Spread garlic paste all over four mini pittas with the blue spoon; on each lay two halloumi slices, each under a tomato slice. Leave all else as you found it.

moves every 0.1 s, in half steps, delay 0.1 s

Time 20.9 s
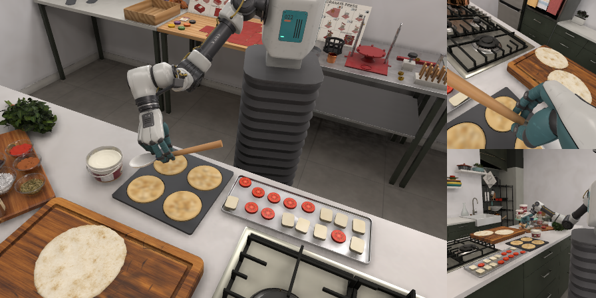C540 R471649422535594500497501400012t515532624i524558625m506559625r490543556l478542551e480634515

R614498472500468500500
R602512476500470500500
R586530480502474499500
R559550486500484500500
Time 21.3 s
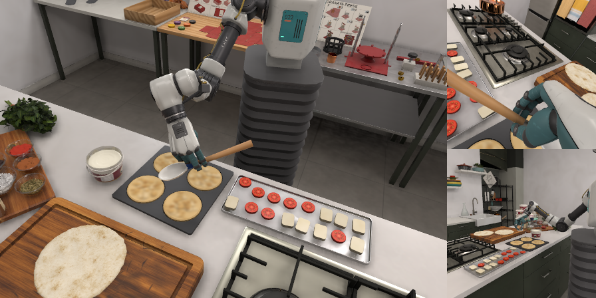C540 R496650415534594508522501403011t515532624i524558625m506559625r490543556l478542551e495636504

R534562493499490498500
R514562500
R506548501
R502526503
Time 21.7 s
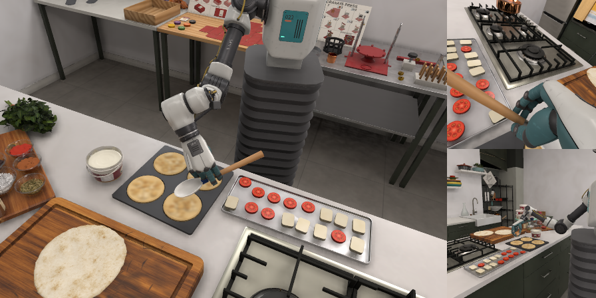C540 R505662413534593512531501405011t515532624i524558625m506559625r490543556l478542551e502639503

hold
hold
R501496502
hold
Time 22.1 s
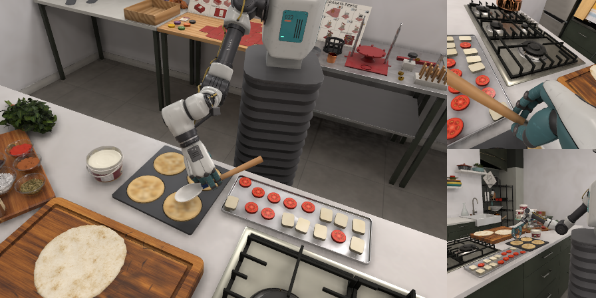C540 R505666413534593512531500405011t515532624i524558625m506559625r490543556l478542551e503640504

R501508502
R503524501499500503500
R504538502
R504536502
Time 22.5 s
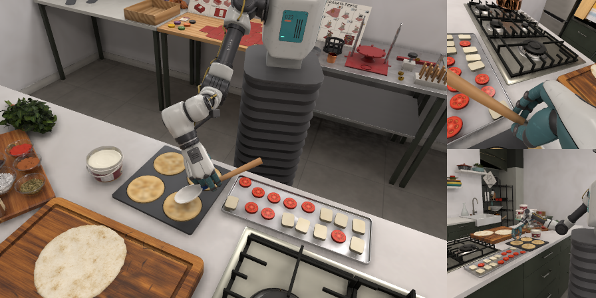C540 R504668413534593512531501405011t515532624i524558625m506559625r490543556l478542551e503640504

R506528508
R512512518
R506502530
R490498538
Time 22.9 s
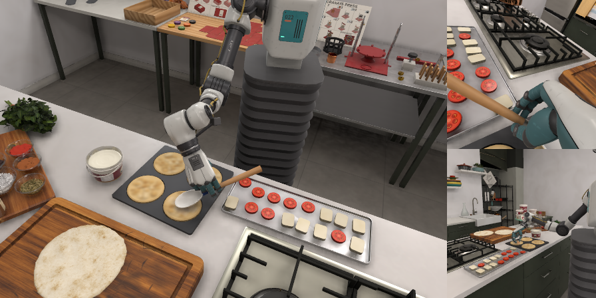C540 R505674414533594512531501405011t515532624i524558625m506559625r490543556l478542551e505642506

R469498529
R458498502
R463496474
R475496454
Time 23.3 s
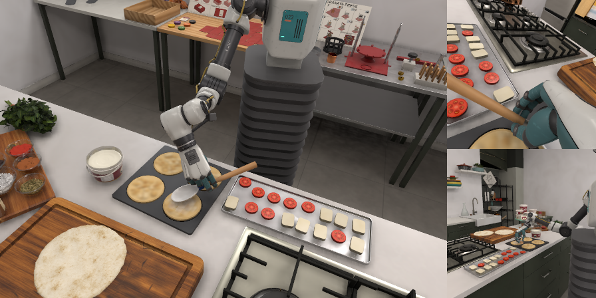C540 R502675420533594511531500405011t515532624i524558625m506559625r490543556l478542551e500643511

R497496446
R520496448
R539496461
R552496477
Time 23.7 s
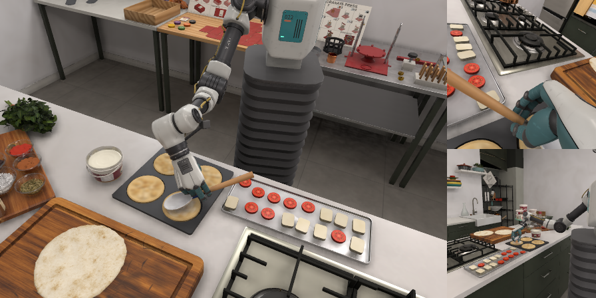C540 R498675409533593512531501405011t516532624i524559625m506558625r490543556l478542551e501636500

R555496499
R555496516
R547498536
R531496549
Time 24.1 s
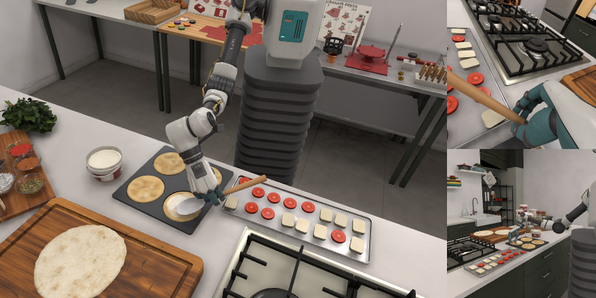C540 R508675407533594511531501405011t516532624i524559625m506558625r490543556l478542551e508638499

R510498556
R487498555
R468498546
R455496531
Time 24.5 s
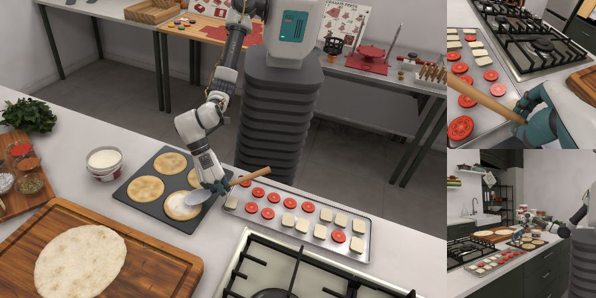C540 R512675416533594511531500405011t516532624i524558625m506558625r490543556l478542551e508645509

R450496512
R453498496
hold
R505496504
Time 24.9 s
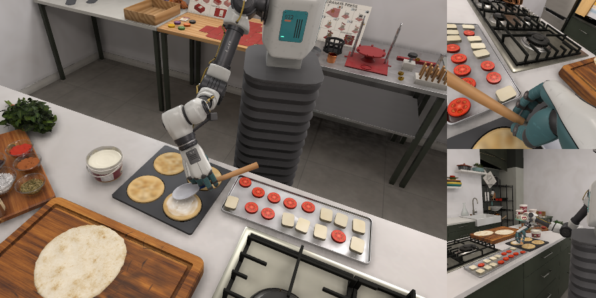C540 R501675421533594511531501405011t516532624i524559625m506558625r490543556l478542551e500644512

R534498511
R552498505
R555496489
R550496470
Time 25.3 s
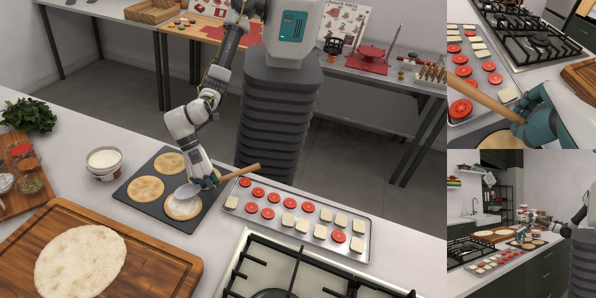C540 R505675421533594511531501405011t516532624i524559625m506558625r490543556l478542551e503646513

R532496454
R513496445
R491496448t503525490i497486495m499491496
R471496457
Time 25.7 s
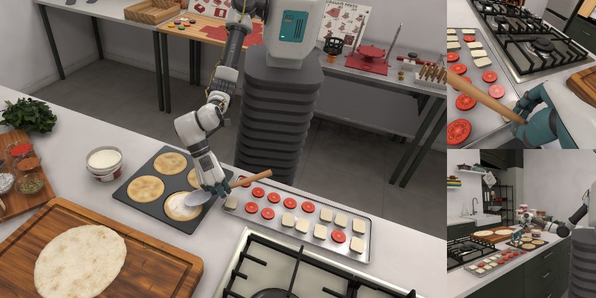C540 R512675413533594512531501405011t516532624i524559625m506558624r490543556l478542551e510642505

R455496473
R447496490
R449498511
R455498531
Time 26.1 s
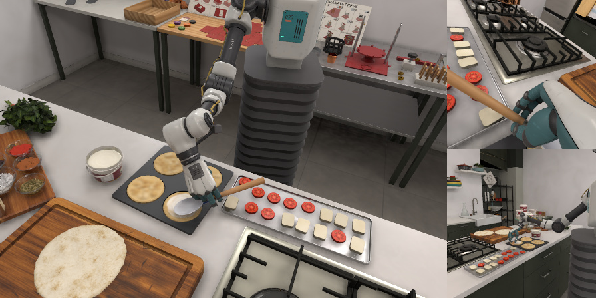C540 R504675406533594512531501405011t516532624i524559626m505558625r490543556l478542551e505635498

R470498548
R488496557
R511496555
R528494548
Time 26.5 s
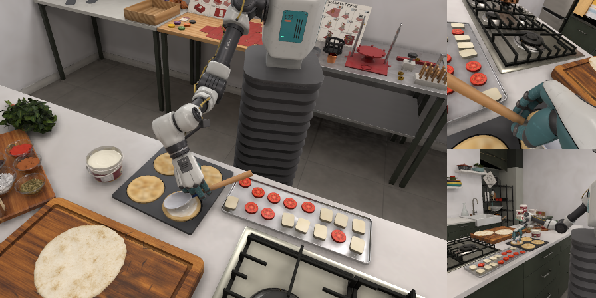C540 R497675414533594511531500405011t515532624i524559626m505559625r490543556l478542551e499639505

R539484536
R539464522
R530444511
R513426505
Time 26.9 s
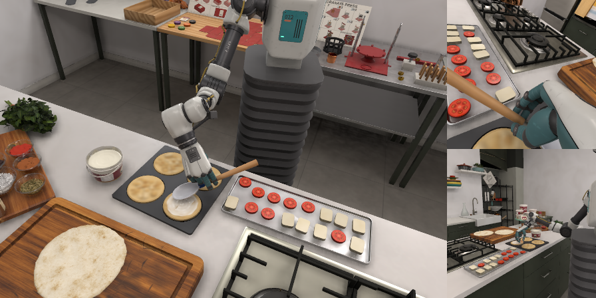C540 R503673421533594511531501405011t516532624i524559626m505559625r490543556l478542551e501645513

R487424509t502524491i497485494m500490496
R455432516
R426452527
R406468536
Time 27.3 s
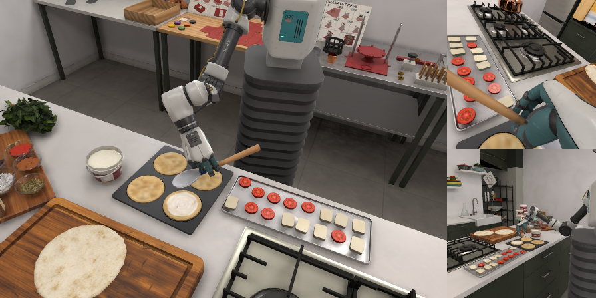C540 R501659423533594511531501405011t515532624i524558626m506559625r490543556l478542551e496642512

R395478541
R390482541
R392482540
R392482540
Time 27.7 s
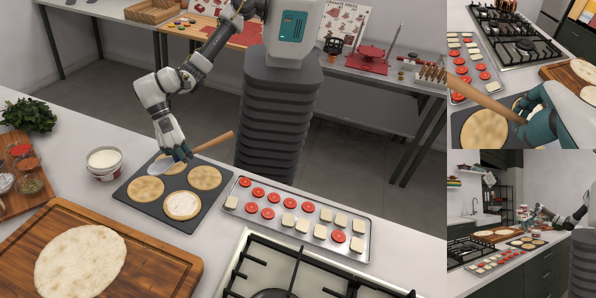C540 R483655429533594511531501405011t515532624i525558626m506559625r490543556l478542551e478635519

R392482540
R391480539
R392480540
R395482541
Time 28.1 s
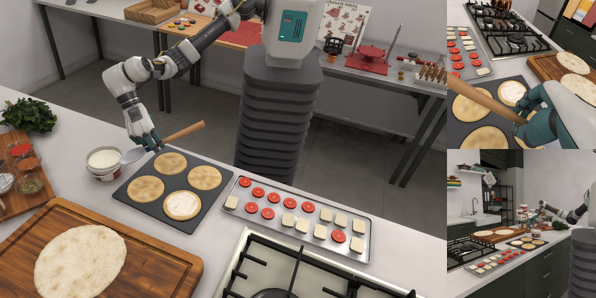C540 R460652437533594511531501405011t515532624i525558626m506559625r490543556l478542551e464624526

R407484535
R429486527
R461490517
R485494510
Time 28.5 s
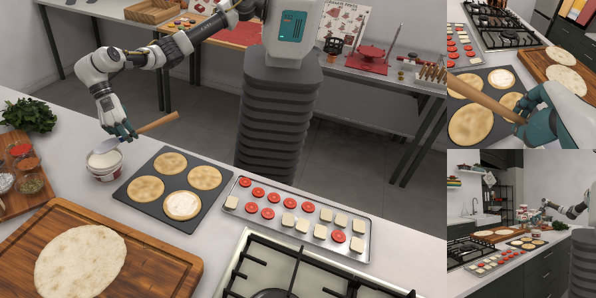C540 R439649444534593511531500405011t515532624i525558626m506559625r490543556l478542551e459615525

hold
R504496502t504524491m500489495
hold
hold
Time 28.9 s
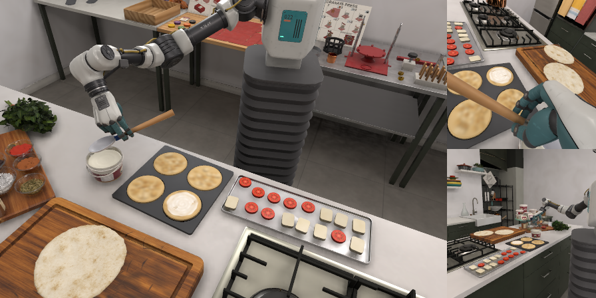C540 R435649446533594511531501405011t515532624i525558626m506559625r490543556l478542551e459614524

hold
hold
R506494501
hold
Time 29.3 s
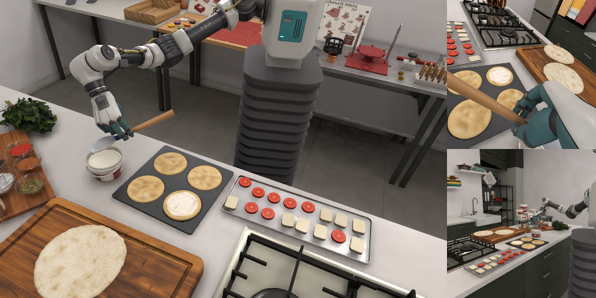C540 R435649445533594511531501405011t515532624i525558626m507559625r490543556l478542551e459614524

hold
hold
R502518503
R502540503502502499500
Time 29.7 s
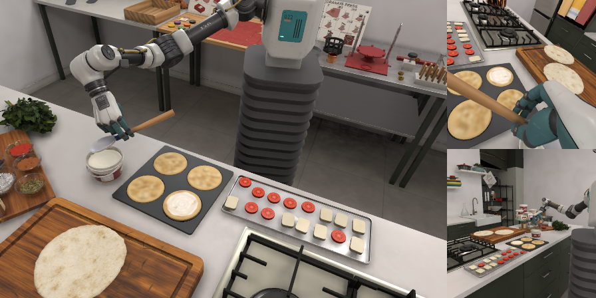C540 R436649445533594511531501405011t515532624i525558626m507559625r490543556l478542551e459614524

R502552503502504499500
R502546503502504499500
R504534502
R507518503
